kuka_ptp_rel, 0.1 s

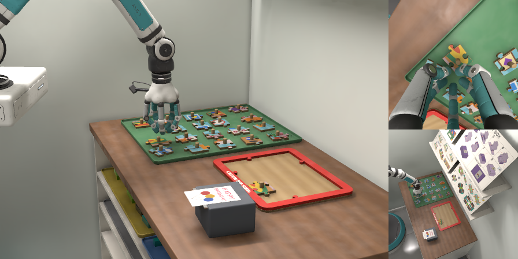R joints -28 37 109 -1 34 10, 506 237 824, 1 0 -100, 95 32 1, 24, tips 0 -20 147, 19 -6 147, 12 16 146, -11 16 146, -19 -6 147. Torso joints 662. Base. Camera 668 -1417 1423, -4 94 -34, 100 4 0

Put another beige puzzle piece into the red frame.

PTP_REL {A1 -2.26, A2 -0.24, A3 0.64, A4 0.03, A5 -0.28, A6 4.34}
GRIP(24.3)
